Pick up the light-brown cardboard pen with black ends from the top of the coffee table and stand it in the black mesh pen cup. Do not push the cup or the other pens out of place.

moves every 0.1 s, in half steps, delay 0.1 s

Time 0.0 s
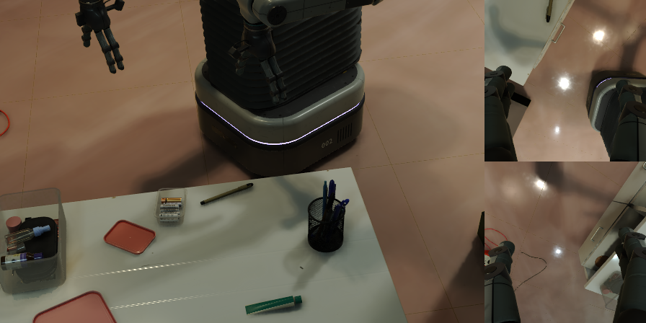C541 R400780684500600500562500422126t500425646i512574647m488574647e397735780 L500779646500600500438500578126t500575645i512426647m488426647e588724680

R501496503 L501496503
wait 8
L501498503t500499500i500501500m500501500
L500504500t500494500i500506500m500506500
L501510498500502500500t500488500i500512500m500512500
L499516497t500488500i500512500m500512500
L497520497500502500500t500490500i500511500m500511500
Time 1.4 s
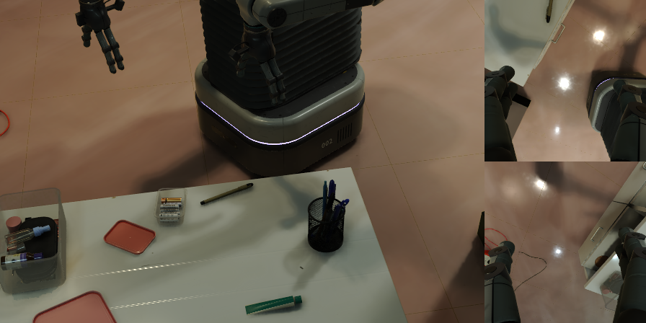C541 R401780684500600500562500422126t500425646i512574647m488574647e397735780 L500780645500600501438500579121t500569646i512432647m488432647e588724680

L496524492500504500500t500493500i500511500m500511500
L497530490t500495500i500511500m500511500
L496534488497504501500t500495500i500511500m500511500
L493536485497506501500t500494499i500511498m500511498
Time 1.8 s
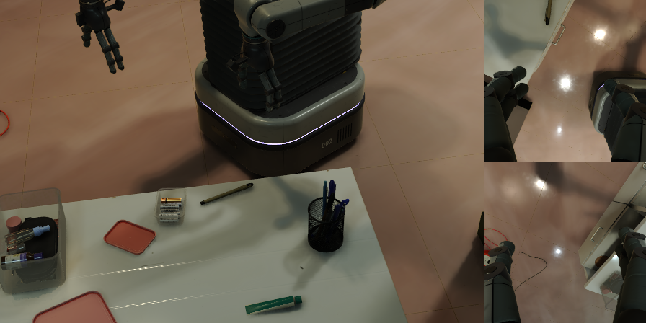C541 R401780684500600500562500422126t500425646i512574647m488574647e397735780 L499788643500600501440500580093t500558646i512447647m488447647e586722677

L491538484500506500500t500493500i500511494m500511494
L492536482500504500500t500492499i500512489m500512489
L493536480499504502500t500491499i500513486m500513486
L493534478499506502500t500491496i500511489m500511489
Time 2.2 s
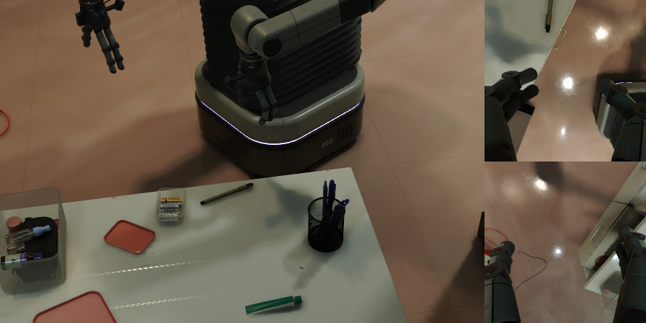C541 R400780684500600500562500422126t500425646i512574647m488574647e397735780 L497796639501600500443500582074t500551646i512460642m488460642e583719673

L492534476t500491492i500504493m500504493
L493534474498504499500t500490489i500503498m500503498
L492534476498506499500t500488487i500502499m500502499
L489534477499506502500t500490492i500501500m500501500
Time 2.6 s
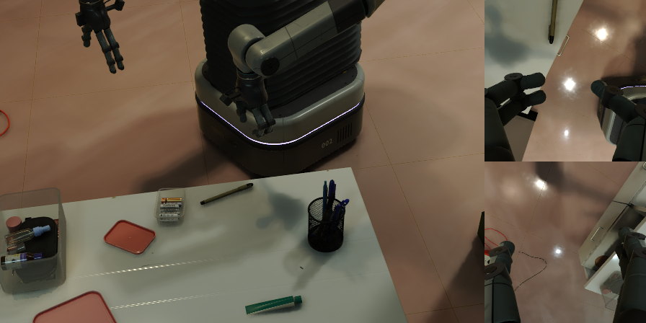C541 R401780684500600500562500422126t500425646i512574647m488574647e397735780 L495806632501600500447500585050t500537636i512470631m488470631e577721669

L488532476499506502500t500498502i500503499m500503499
L488532476500506500500t500505504i500501500m500501500
L489534477500506500500t500500498
L489536477t500497495
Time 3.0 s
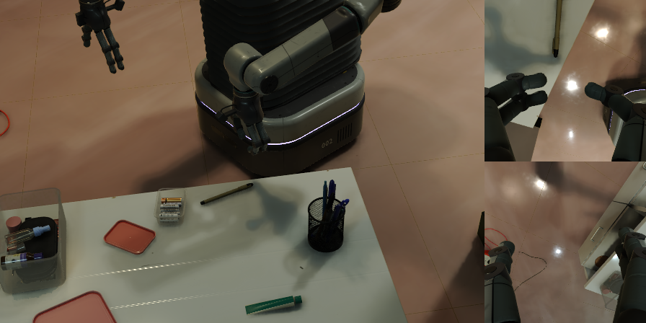C541 R401780684500600500562500422126t500425646i512574647m488574647e397735780 L493813627500600501450500587044t500533634i512472630m488472630e573730670

L491536479497504501500
L492534482498506499500t500501499i500501500m500501500
L495532485498504499500t500498500i500500501m500500501
L495530490497504501500i500500501m500500501
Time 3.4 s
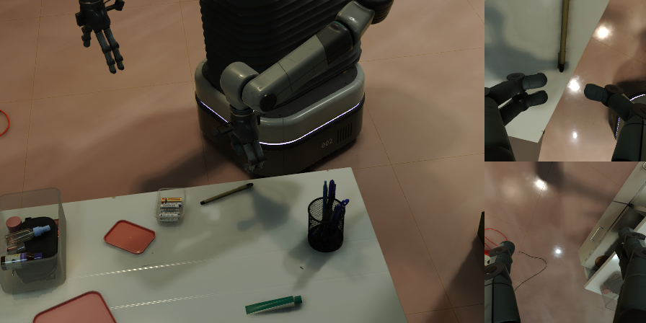C541 R400780684500600500562500422126t500425646i512574647m488574647e397735780 L490823621500600500454500589042t500531630i512472630m488472630e566739671

L498526495i500499500m500499500
L499522497500502500500i500500499m500500499
L501518498
L501514498
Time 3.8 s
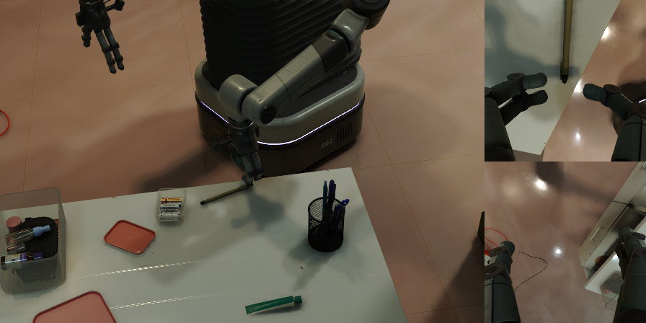C541 R401780684500600500562500422126t500425646i512574647m488574647e397735780 L490828620500600500456500590040t500529630i512472631m488472631e564741671

L499504502
hold
hold
hold
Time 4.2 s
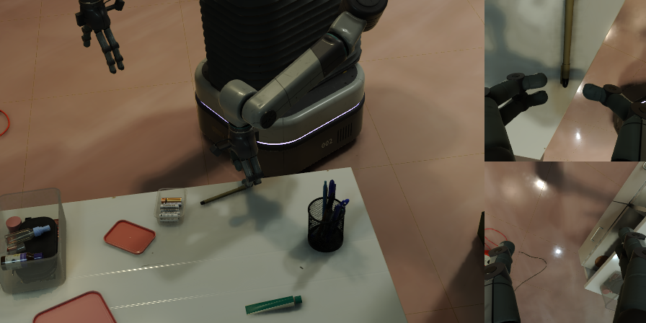C541 R401780684500600500562500422126t500425646i512574647m488574647e397735780 L490831620500600500456500590040t500529630i512472630m488472630e563742671

hold
hold
L501494503
L503492503
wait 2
L499496502
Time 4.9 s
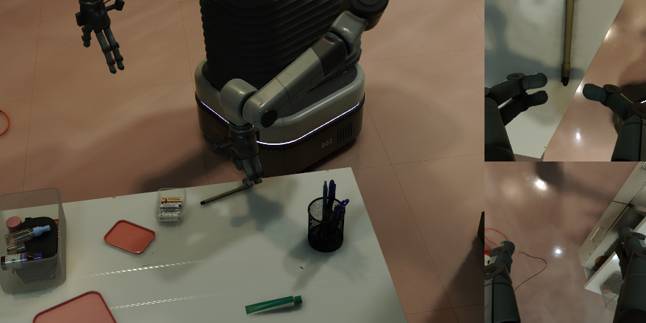C541 R401780684500600500562500422126t500425646i512574647m488574647e397735780 L490830620500600500456500590040t500529630i512472630m488472630e564742671

hold
L499502502t500496500i500504501m500504501
L499514502t500495500
L499526502i500505500m500505500e482526508
L502532501t500497500i500505500m500505500e479528509
L502532501t500498500i500505500m500505500
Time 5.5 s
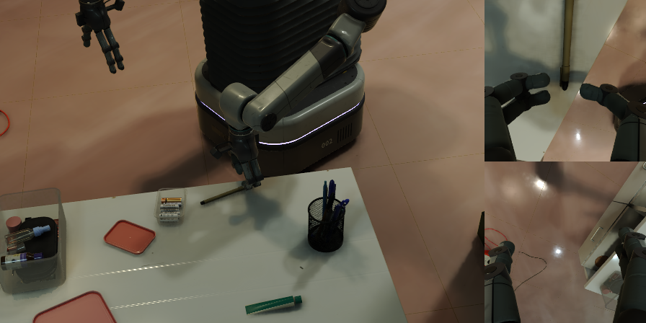C541 R401780684500600500562500422126t500425646i512574647m488574647e397735780 L490834620500600500456500590032t500525630i512476631m488476631e562744672

R499496504 L500524500t500498500
L501520503t500497500
L501512503t500500499i500502499m500502499
L501508503i500500499m500500499
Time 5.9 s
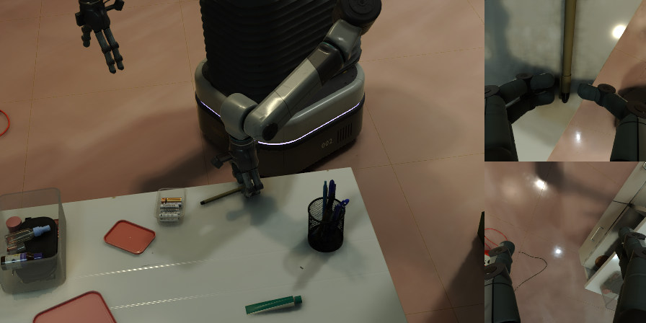C541 R400780684500600500562500422126t500425646i512574647m488574647e397735780 L490841620500600500456500590025t500522630i512480631m488480631e560748673

Lt500500499i500501500m500501500
Lt500497499i500502499m500502499
Lt500495498i500504499m500504499
Lt500494498i500504499m500504499
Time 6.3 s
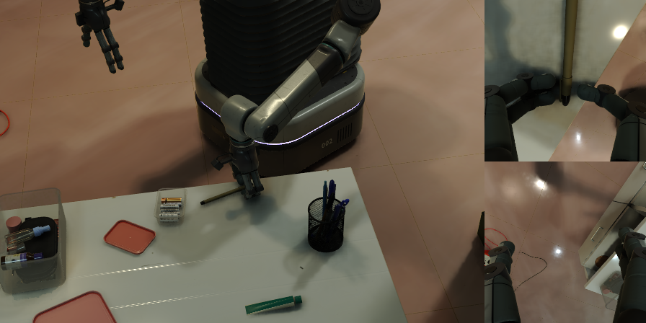C541 R400780684500600500562500422126t500425646i512574647m488574647e397735780 L490842620500600500456500590022t500521628i512482629m488482629e559748674

Li500504499m500504499
Lt500497500i500504500m500504500
R501496503 Lt500498500
Lt500497500i500503500m500503500
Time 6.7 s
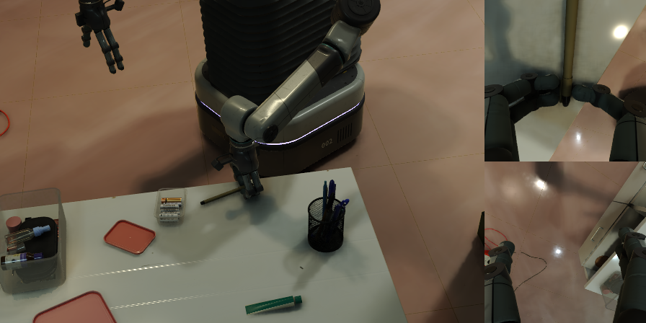C541 R400780684500600500562500422126t500425646i512574647m488574647e397735780 L490842620500600500456500590012t500516627i512486628m488486628e559748674

Lt500497500i500503500m500503500
Lt500497499i500503500m500503500
Lt500497499i500503500m500503500
Lt500496499i500503500m500503500
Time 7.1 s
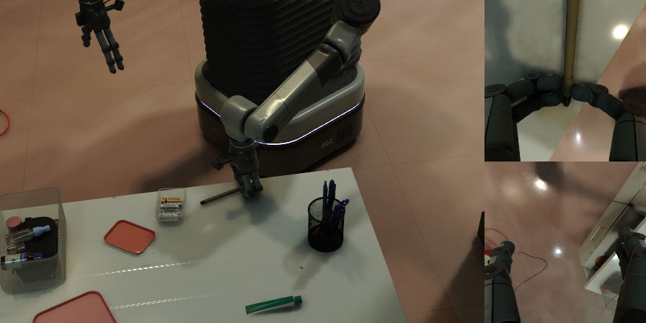C541 R400780684500600500562500422126t500425646i512574647m488574647e397735780 L490842620500600500456500590009t500514627i512489628m488489628e559748674

Li500503500m500503500
Lt500496499i500503500m500503500
Lt500496499i500503500m500504500
Li500504500
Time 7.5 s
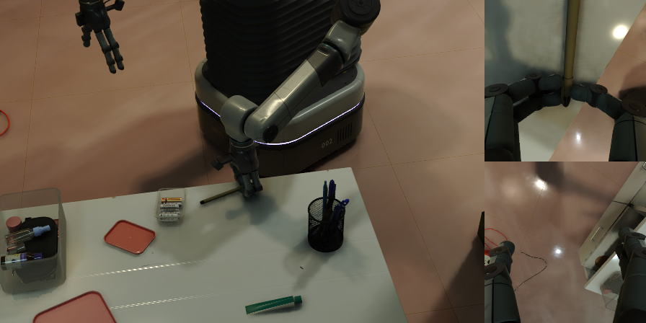C541 R400780684500600500562500422126t500425646i512574647m488574647e397735780 L490842620500600500456500590007t500513627i512490629m488490629e559748674

Lt500495498
hold
L501498503
L501490503
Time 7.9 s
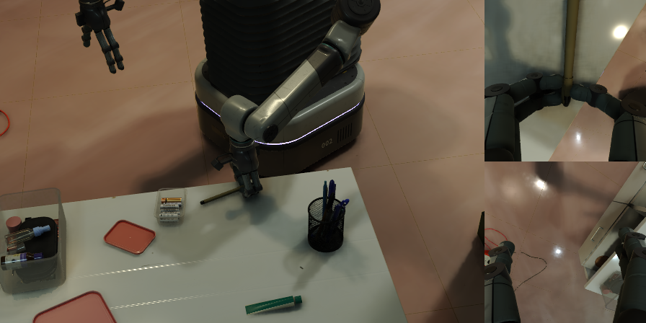C541 R400780684500600500562500422126t500425646i512574647m488574647e397735780 L490842620500600500456500590006t500513628i512490629m488490629e559748674

L501478503500502500500
L499458502499502497500t500494497i500505498m500505498
L502440501499504491500
L503422497498508482500
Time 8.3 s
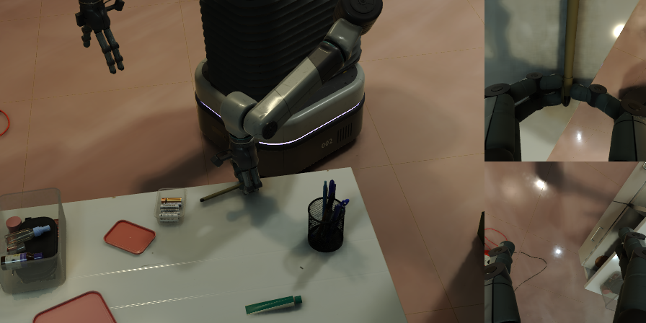C541 R400780684500600500562500422126t500425646i512574647m488574647e397735780 L490836620502600500457501590006t500513628i512490630m488491629e561744672

L509416493497510473500
L518416487497512467500
L526422482499512463500e468486477
L533420474497512463500e469486480
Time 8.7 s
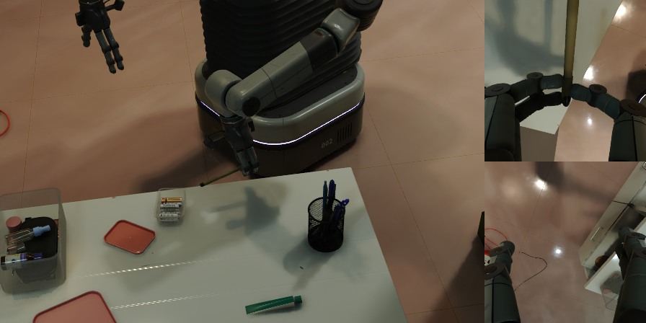C541 R400780684500600500562500422126t500425646i512574647m488574647e397735780 L492821618519598497464510593005t500513628i512491630m488491629e559739667

L541422471499512463500
L547424466499512463500
L553426462499512463500e479466475
L556430459498512465500e485454473
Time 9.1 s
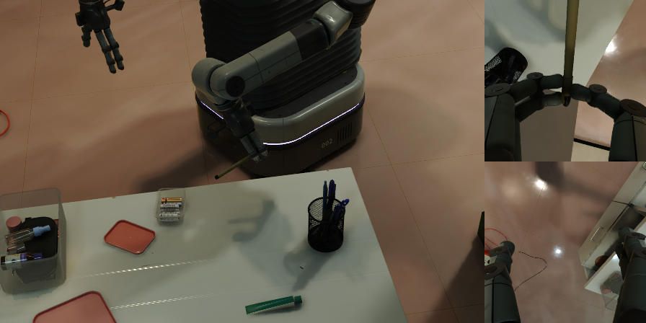C541 R400780684500600500562500422126t500425646i512574647m488574647e397735780 L503802610548588492479520596005t500513628i512491630m488491629e555731661

L559432458500514466500e487454478
L561434457501514464500e488456481
L561440457498514465500e489462485
L561446457498516465500e492468488
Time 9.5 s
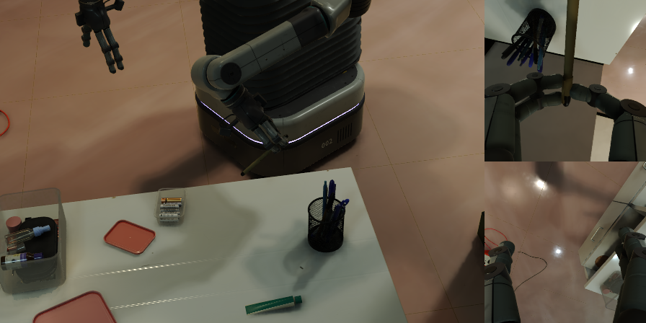C541 R400780684500600500562500422126t500425646i512574647m488574647e397735780 L517788600568572486495524597005t500513628i512491630m488491629e554720657

L560448459500516466500e493472491
L560456461500516466500e496478494
L555460463500518466500e496478494
L551464466499520468500e498482495
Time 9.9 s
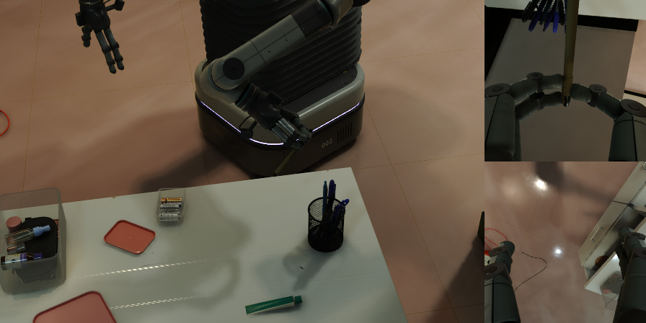C541 R400780684500600500562500422126t500425646i512574647m488574647e397735780 L528779591581555478511523597005t500513628i512491630m488491629e555715656

L548470469499520468500e499486497
L543478471499520468500e495488496
L537484475499522470500e495490496
L530490482499522470500e496492499
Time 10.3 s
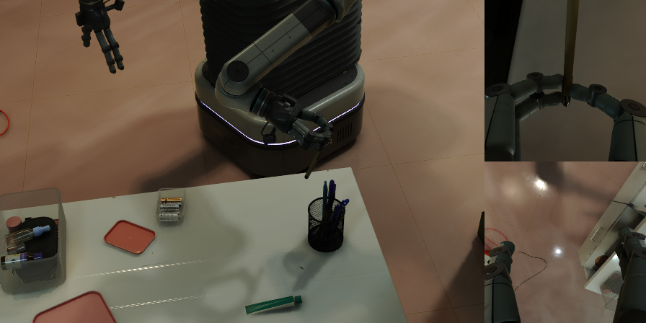C541 R400780684500600500562500422126t500425646i512574647m488574647e397735780 L539773583587534465530518594005t500513628i512491630m488491629e556710656

L526494486499522470500e494496498
L521500491498522471500e493504497
L513506494498520476500e491506496
L506508500499516480500e483502494
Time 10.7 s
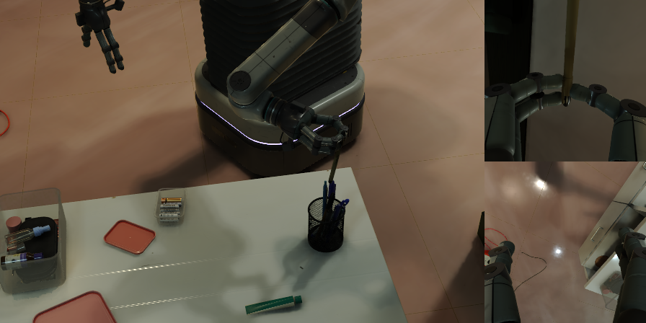C541 R400780684500600500562500422126t500425646i512574647m488574647e397735780 L545772578585512448551509586005t500513628i512491630m488491629e557709656

L503504503497510486500e478498492
L501498503
hold
hold
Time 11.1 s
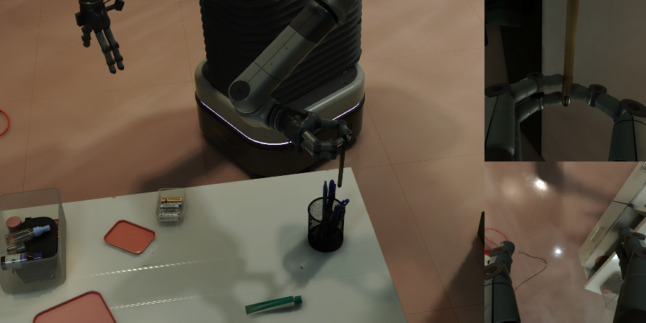C541 R400780684500600500562500422126t500425646i512574647m488574647e397735780 L546773578582504443557505582005t500513628i512491630m488491629e556708655

L501508503
L499524504502498501500e465508491
L499538502504496501500e451510488
L498544499503494503500e445518488
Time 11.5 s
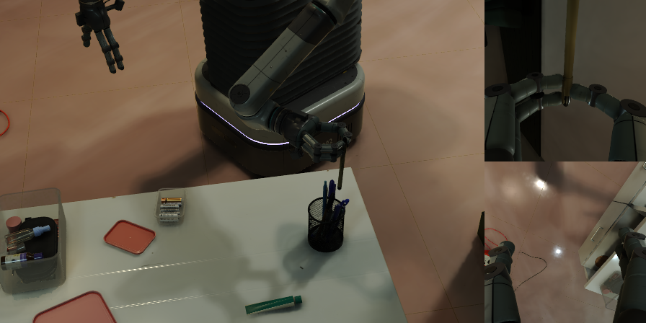C541 R400780684500600500562500422126t500425646i512574647m488574647e397735780 L546776578583504444556505583005t500513628i512491630m488491629e553708654

L499550502e441524491
L497548501e445526494
L497546501e448532497
L497548501
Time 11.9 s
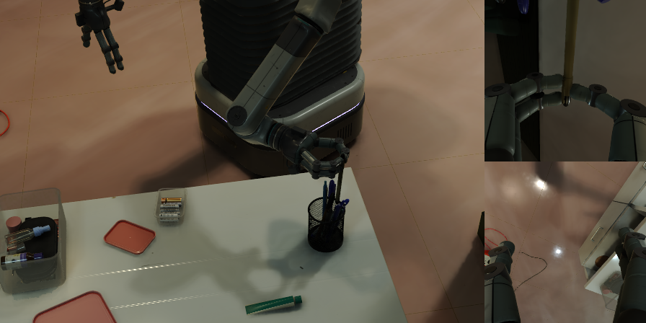C541 R400780684500600500562500422126t500425646i512574647m488574647e397735780 L546787578584506446554504584005t500513628i512491630m488491629e543712653

L497544501m500504499
L497544503
L497542503
L497540501
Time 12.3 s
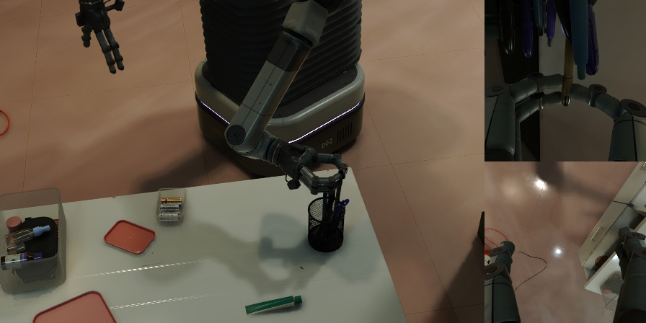C541 R400780684500600500562500422126t500425646i512574647m488574647e397735780 L545799578584506446554504584006t500513628i512491630m488491630e535720653

L499534502
L499528502
L499520502
L499512502
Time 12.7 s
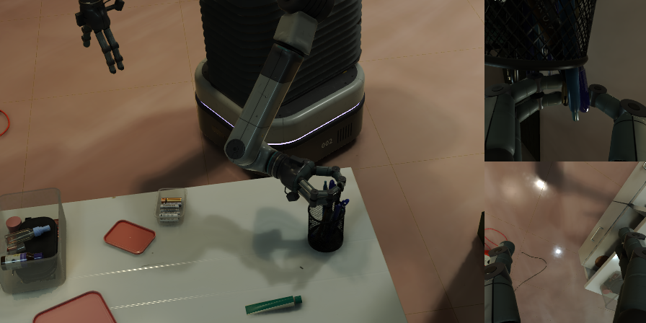C541 R400780684500600500562500422126t500425646i512574647m488574647e397735780 L544808577584506446554504584006t500513628i512491630m488491630e528728656

L501502503
hold
hold
hold
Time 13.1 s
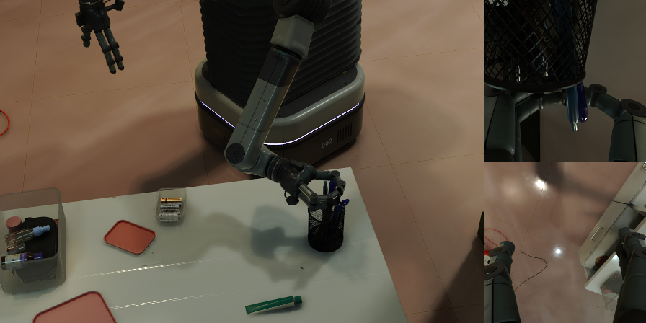C541 R400780684500600500562500422126t500425646i512574647m488574647e397735780 L544810577584506446554504584006t500513628i512491630m488491630e527729656

L499494502
hold
Lt500497499i500502499m500502499
L501496503t500501500i500501500m500501500
Li500499500m500499500
Lt500501499i500498500m500498500
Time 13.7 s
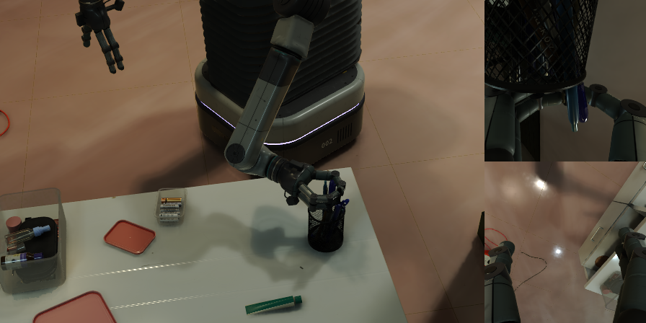C541 R400780684500600500562500422126t500425646i512574647m488574647e397735780 L544810577584506446554504584007t500514629i512491630m488490630e527729656

L499492502t500501499i500497500m500497500
L501490503t500502499i500497500m500497500
L501484503t500505500i500494500m500494500
L501474503t500503501
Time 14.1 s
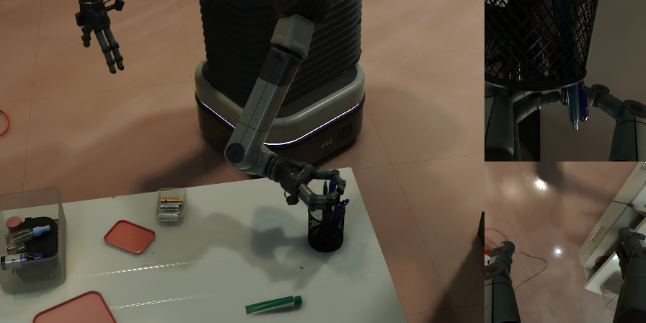C541 R400780684500600500562500422126t500425646i512574647m488574647e397735780 L544809577584506446554504584013t500517628i512487630m488487630e528728656

L500458504
L502442505i500498501
L496426509
L485412518
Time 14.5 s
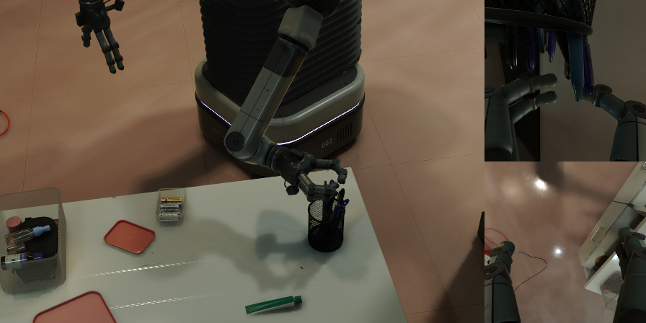C541 R400780684500600500562500422126t500425646i512574647m488574647e397735780 L544798578584507446554504584019t500519629i512483631m488483630e535719653

L466414528
L452430536
L448446536
L454462532
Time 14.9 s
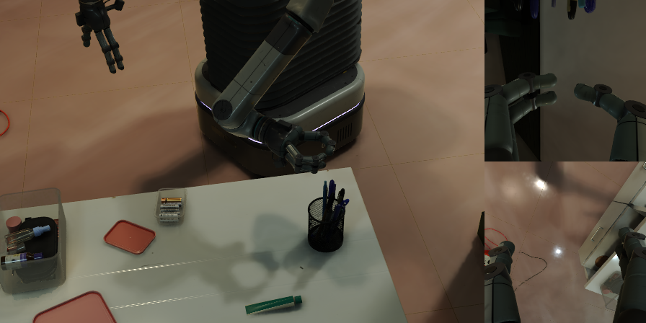C541 R400780684500600500562500422126t500425646i512574647m488574647e397735780 L535783585584507446554504584019t500519629i512483631m488483630e541709652

L471478521
L489490511e480498497
hold
hold
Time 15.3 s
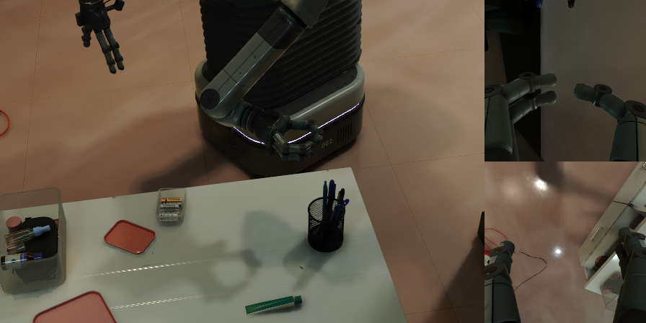C541 R401780684500600500562500422126t500425646i512574647m488574647e397735780 L531781587584506446554504584019t500519629i512483631m488483630e540708651

hold
hold
hold
hold
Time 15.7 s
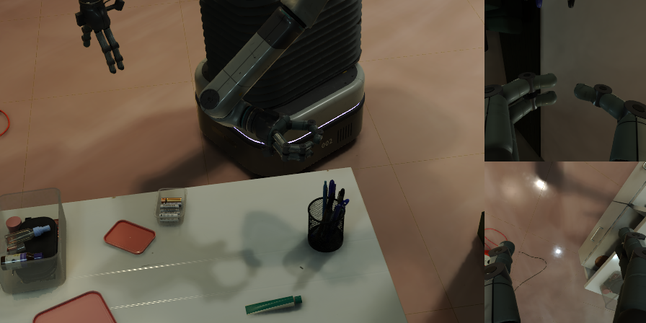C541 R400780684500600500562500422126t500425646i512574647m488574647e397735780 L531781587584506446554504584019t500519629i512483631m488483630e539708651

hold
hold
hold
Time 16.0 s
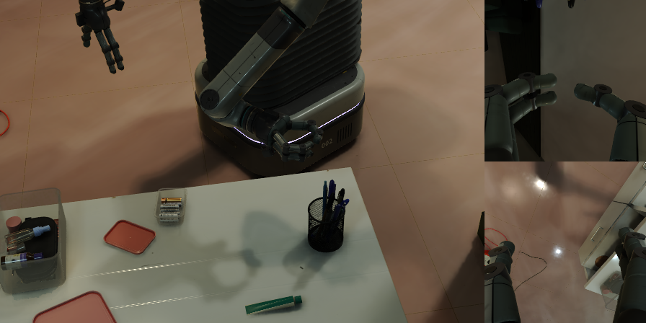C541 R400780684500600500562500422126t500425646i512574647m488574647e397735780 L531781587584506446554504584019t500519629i512483631m488483630e539708651

L499494502
done
